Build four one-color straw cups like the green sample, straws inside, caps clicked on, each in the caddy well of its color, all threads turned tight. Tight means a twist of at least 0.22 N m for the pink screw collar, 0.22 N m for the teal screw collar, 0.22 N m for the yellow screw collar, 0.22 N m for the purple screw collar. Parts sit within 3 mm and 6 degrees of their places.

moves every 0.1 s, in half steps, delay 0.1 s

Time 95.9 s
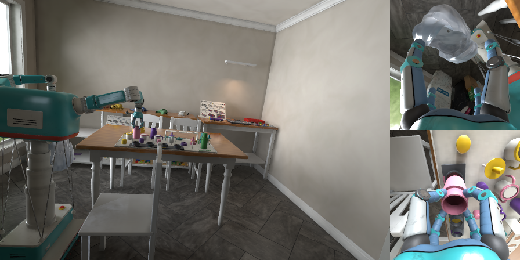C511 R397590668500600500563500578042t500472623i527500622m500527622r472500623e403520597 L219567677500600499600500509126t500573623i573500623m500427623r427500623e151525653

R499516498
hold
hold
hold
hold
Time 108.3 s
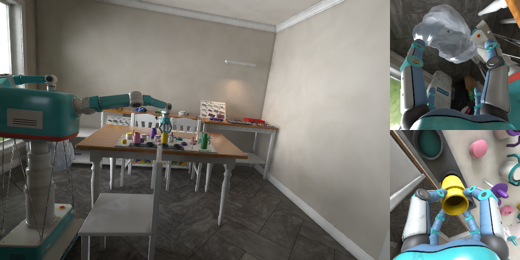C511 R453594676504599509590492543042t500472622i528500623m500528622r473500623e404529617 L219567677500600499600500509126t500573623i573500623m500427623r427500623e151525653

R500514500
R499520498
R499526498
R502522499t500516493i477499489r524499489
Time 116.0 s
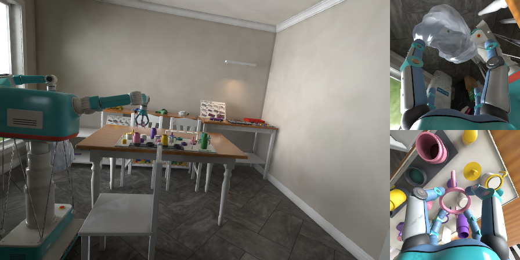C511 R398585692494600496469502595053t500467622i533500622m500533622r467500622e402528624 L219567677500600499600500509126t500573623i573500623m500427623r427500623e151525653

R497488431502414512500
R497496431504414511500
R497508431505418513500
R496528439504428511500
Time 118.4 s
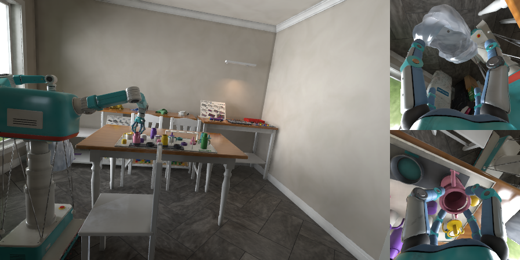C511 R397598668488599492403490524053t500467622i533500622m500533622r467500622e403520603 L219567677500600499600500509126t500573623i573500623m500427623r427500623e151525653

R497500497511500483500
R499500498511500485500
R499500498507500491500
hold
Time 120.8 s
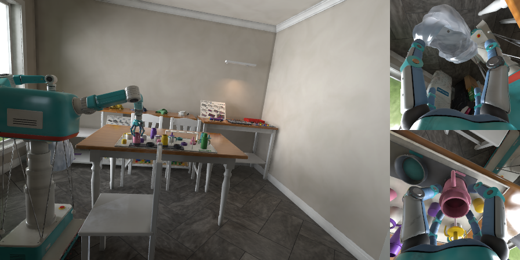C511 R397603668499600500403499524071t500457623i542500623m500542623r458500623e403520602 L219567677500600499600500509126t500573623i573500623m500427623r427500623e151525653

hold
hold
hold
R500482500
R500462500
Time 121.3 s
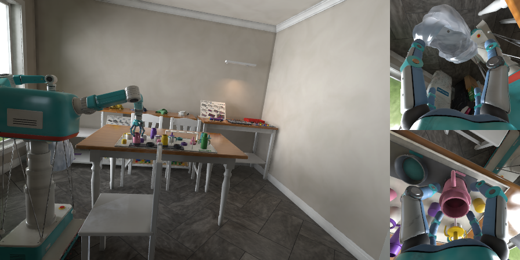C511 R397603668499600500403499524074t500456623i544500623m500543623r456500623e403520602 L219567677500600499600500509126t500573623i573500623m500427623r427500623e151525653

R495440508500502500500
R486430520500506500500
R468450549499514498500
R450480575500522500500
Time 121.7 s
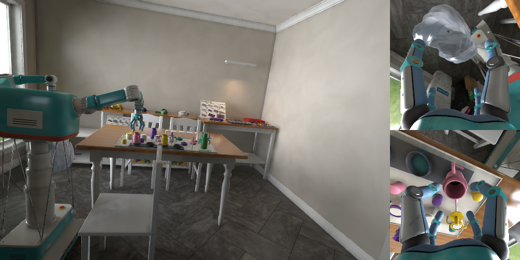C511 R395591671500600500404500527074t500456623i544500623m500544623r456500623e402518600 L219567676500600499600500509126t500573623i573500623m500427623r427500623e151525653

R442500589500526500500
R442506589500526500500
R442508587500526500500
R442508587502526499500
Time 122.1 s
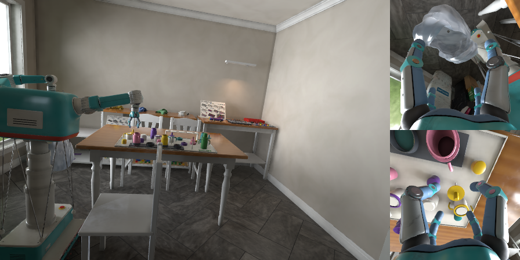C511 R382591691500600500411500545074t500456623i544500623m500544623r456500623e402526619 L219567677500600499600500509126t500573623i573500623m500427623r427500623e151525653

R443514585502526499500e469530591
R449520578500524500500e464524583
R465534554500516500500
R481546529502508499500
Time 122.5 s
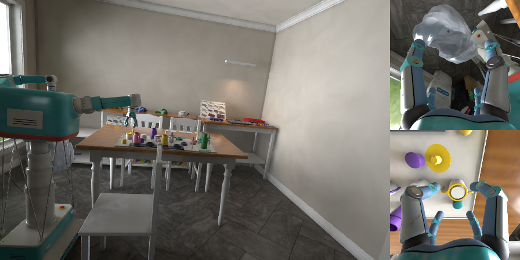C511 R370596710500600499421500561074t500456623i544500623m500544623r456500623e395534642 L218567677500600499600500509126t500573623i573500623m500427623r427500623e151525653

R493542509502504499500
R498528501
R499512498
hold
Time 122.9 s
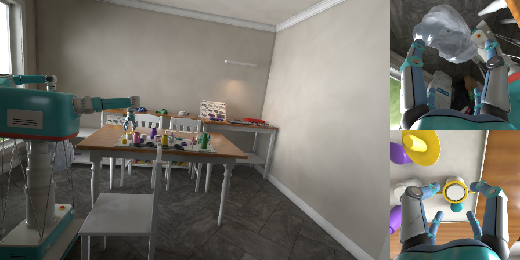C511 R369603712500600500422500563074t500456623i544500623m500544623r456500623e394537644 L219567677500600499600500509126t500573623i573500623m500427623r427500623e151525653

hold
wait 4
R499508498
R499520498
R501528497
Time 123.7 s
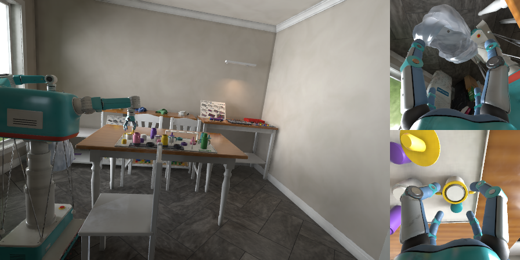C511 R369604712500600500422500563074t500456623i544500623m500544623r456500623e394537644 L219567677500600499600500509126t500573623i573500623m500427623r427500623e151525653

R502528499
R499524498
R497516499
R499508498
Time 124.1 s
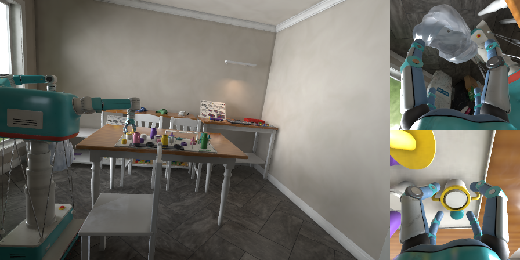C511 R369611712500600500422500563074t500456623i544500623m500544623r456500623e394540645 L219567677500600499600500509126t500573623i573500623m500427623r427500623e151525653

hold
hold
Rt500504500i496500500m500496500r504500500
Rt500505500i495500500m500495500r505500500
hold
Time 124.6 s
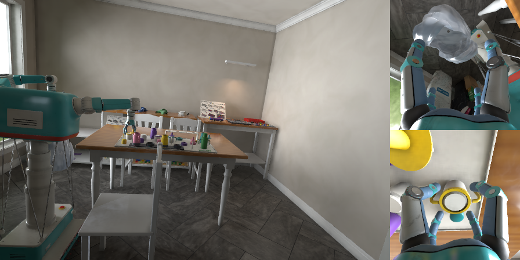C511 R369612712500600500422500563071t500458623i543500623m500542623r457500623e394541645 L219567677500600499600500509126t500573623i573500623m500427623r427500623e151525653

Rt500505500i495500500m500495500r505500500
Ri495500500m500495500r505500500
Rt500504500i495500500m500495500r505500500
Rt500504500i495500500m500495500r505500500
Rt500504500i495500500m500495500r505500500
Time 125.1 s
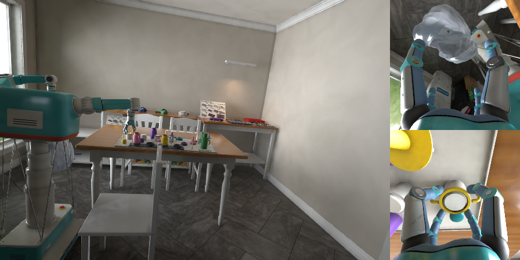C511 R369612712500600500422500563058t500464623i536500623m500536623r464500623e394541645 L219567677500600499600500509126t500573623i573500623m500427623r427500623e151525653

Rt500503500i495500499m500495499r505500499
Rt500512497i482500495m500482495r518500495
Rt500520493i471500488m500471488r529500488
Rt500523491i468500486m500467486r532500486
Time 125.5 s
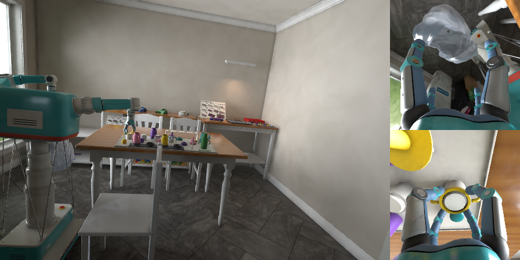C511 R369612712500600500422500563055t500466623i534500623m500534623r466500623e394541645 L219567677500600499600500509126t500573623i573500623m500427623r427500623e151525653

Rm500468486
hold
Rm500469486
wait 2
R501480497
R505460496500502500500
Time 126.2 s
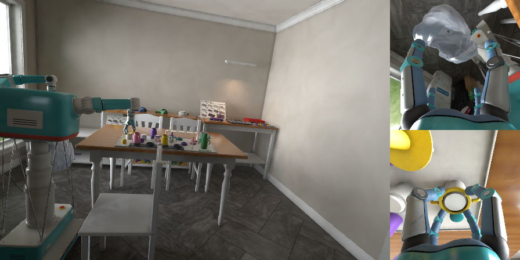C511 R369612712500600500422500563053t500467622i533500622m500533623r467500623e394541645 L219567677500600499600500509126t500573623i573500623m500427623r427500623e151525653

R516436492500506500500
R531422486502512499500
R555424476503522497500
R577436466503530497500
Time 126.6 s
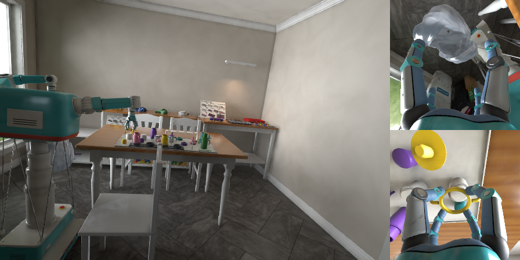C511 R373600710500600501425500566053t500467622i533500622m500533623r467500623e395536641 L219567677500600499600500509126t500573623i573500623m500427623r427500623e151525653

R592454460503534497500
R597470458503538497500
R599478457503540497500
R601480456505540496500
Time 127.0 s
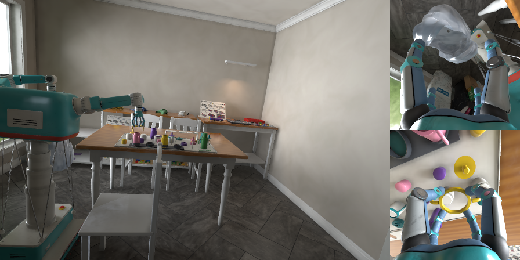C511 R394589701503600503448499585053t500467622i533500622m500533623r467500623e401529626 L219567677500600499600500509126t500573623i573500623m500427623r427500623e151525653

R602480454505540496500
R602482454505538496500
R601482456505538496500
R599482457506540498500
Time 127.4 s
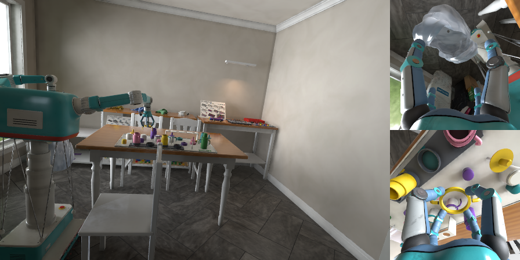C511 R414586692507600505472497596053t500467622i533500622m500533623r467500623e403526618 L219567677500600499600500509126t500573623i573500623m500427623r427500623e151525653

R601484456507540497500
R601486456507538497500
R597500458507538497500
R590514461507536497500
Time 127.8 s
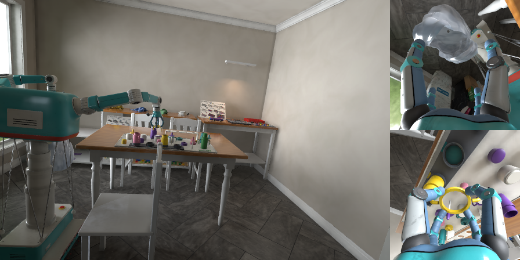C511 R437583683510599507502493600053t500467622i533500622m500533623r467500623e403524612 L219567677500600499600500509126t500573623i573500623m500427623r427500623e151525653

R567534469504526499500
R542546481502516499500
R520542490
R507528495
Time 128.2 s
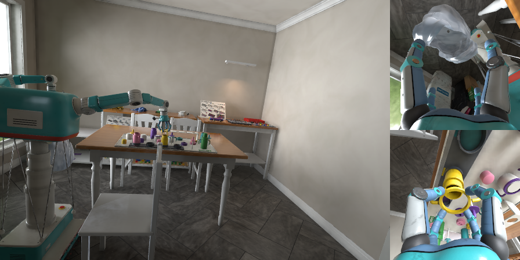C511 R452590676512599508522489597053t500467622i533500622m500533623r467500623e404526613 L219567677500600499600500509126t500573623i573500623m500427623r427500623e151525653

R501512497502500499500
hold
hold
hold
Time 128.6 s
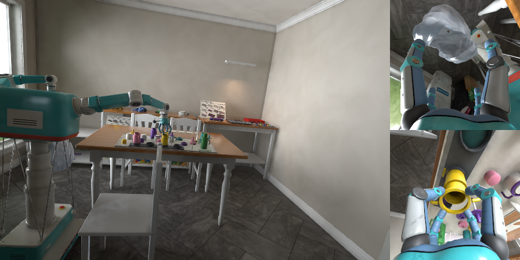C511 R453594676513599509523488597053t500467622i533500622m500533623r467500623e404527614 L219567677500600499600500509126t500573623i573500623m500427623r427500623e151525653

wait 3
R498504501
R498512501
R497514499
R500510500
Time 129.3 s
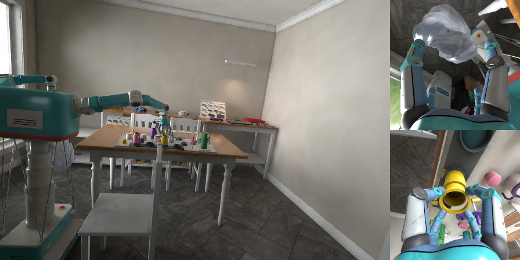C511 R453596676513599509523488597053t500467622i533500622m500533623r467500623e404527614 L219567677500600499600500509126t500573623i573500623m500427623r427500623e151525653

R503504501
R505502502499500503500
R505502502495500508500
R503500503490500513500
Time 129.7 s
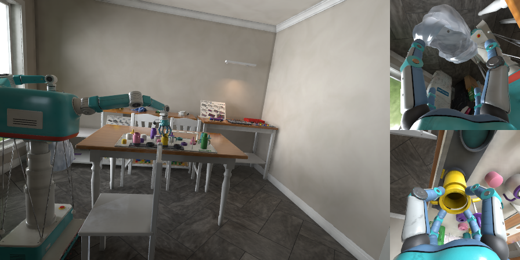C511 R453598676511599508523490597053t500467622i533500622m500533623r467500623e404529615 L219567677500600499600500509126t500573623i573500623m500427623r427500623e151525653

R501500502489500515500e493522548
R500500500491500516500
R500498500495500508500
R501500497497500503500
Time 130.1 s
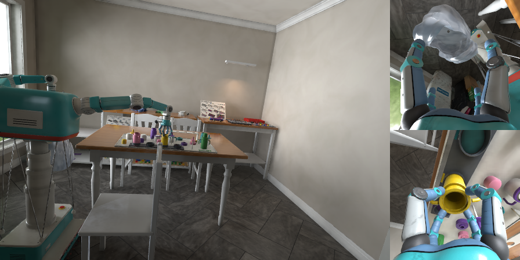C511 R453599677500600501524499597053t500467622i533500622m500533623r467500623e403534624 L219567677500600499600500509126t500573623i573500623m500427623r427500623e151525653

hold
hold
R499506498
R499516498
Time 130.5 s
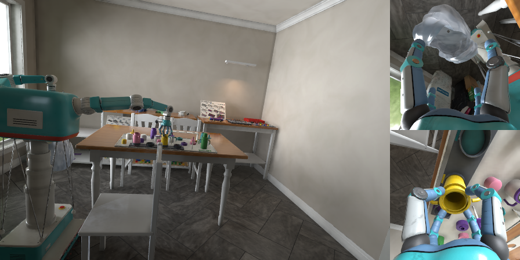C511 R453599677500600500524500597053t500467622i533500622m500533623r467500623e402535626 L219567677500600499600500509126t500573623i573500623m500427623r427500623e151525653

R499518498
R499516498
R499508498
hold
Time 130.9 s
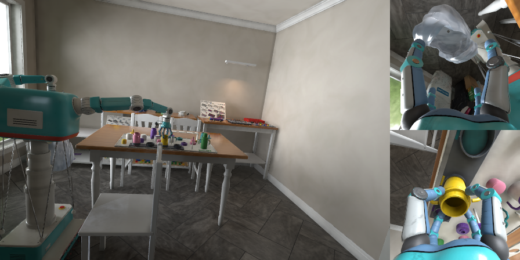C511 R453603676500600500524500597053t500467622i533500622m500533623r467500623e403536626 L219567677500600499600500509126t500573623i573500623m500427623r427500623e151525653

R499498498
hold
Rt500517494i476500491m500476491r524500491
Rt500506498i491500498m500491498r509500498
Rt500499500i501500500m500501500r499500500
Rt500498500i502500500m500502500r498500500
Rt500497500i503500500m500503500r497500500
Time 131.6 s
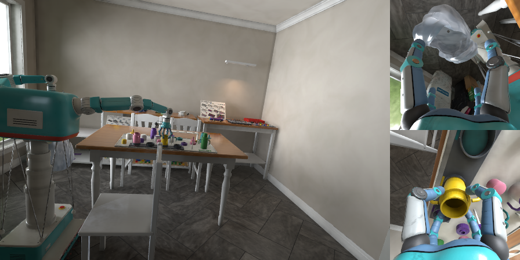C511 R453603676500600500524500597056t500465623i535500623m500535623r465500623e403536626 L219567677500600499600500509126t500573623i573500623m500427623r427500623e151525653

Rt500496500i504500500m500503500r496500500
Rt500492500i508500500m500508500r492500500
hold
hold
hold
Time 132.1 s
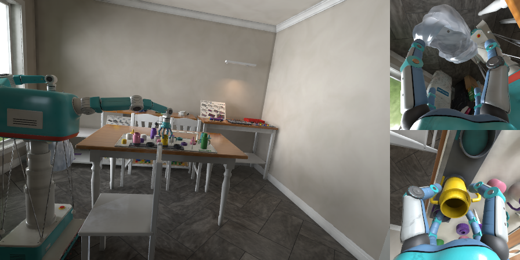C511 R453603676500600500524500597070t500458623i542500623m500541623r459500623e403536626 L219567677500600499600500509126t500573623i573500623m500427623r427500623e151525653

hold
hold
R500480500
R496462500t500504500i496500500m500496500r504500500
R482440503t500512500i488500500m500488500r512500500
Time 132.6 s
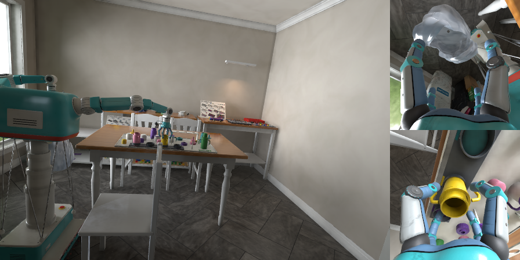C511 R453602676500600500524500597074t500456623i544500623m500544623r456500623e403536626 L219567677500600499600500509126t500573623i573500623m500427623r427500623e151525653

R464428506
R436434512500502500500t500511500i488500500m500488500r512500500
R412452517t500511500i488500500m500488500r512500500
R400472518i491500500m500492500r508500500
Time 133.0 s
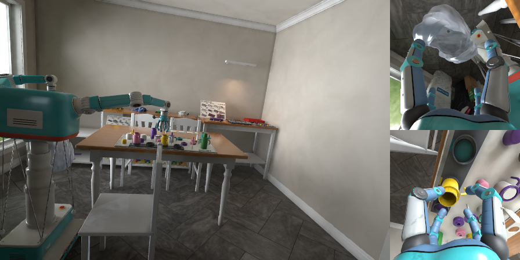C511 R445589678500600500524500597052t500468623i533500623m500533623r467500623e403528619 L219567677500600499600500509126t500573623i573500623m500427623r427500623e151525653

R396490519t500505499i491500498m500491498r509500498
R392498521500502500500t500502500i498500500m500498500r502500500
R392502521t500504499i494500498m500493498r507500498
R392502521t500512495i483500493m500483493r517500493
